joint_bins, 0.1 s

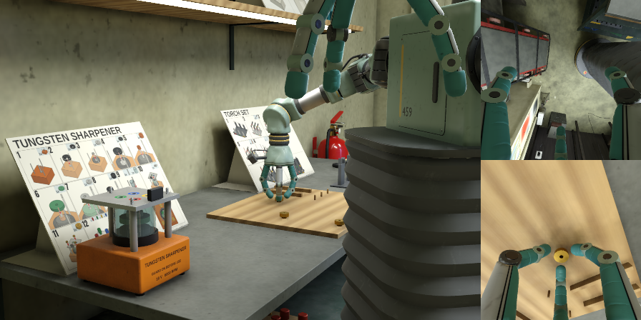R joints 96 107 -121 80 -109 77 -127, 172 -717 35, 0 0 -100, -21 -98 0, 37, tips 0 -27 146, 23 14 147, -23 13 146. L joints -11 124 28 117 -87 105 -85, 346 357 387, 0 0 -100, 0 -100 0, 142, tips 0 82 147, 71 -41 147, -71 -41 147. Torso joints 448. Base. Camera 537 852 397, -16 -97 -16, -99 16 0

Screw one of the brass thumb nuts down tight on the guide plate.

129 128 128 128 127 128 128 68 128 128 128 128 128 128 128 128 128 128 128 128 128 128 128 128 255 128 128 128 128 128 128 128 128 128 128 128 128 128
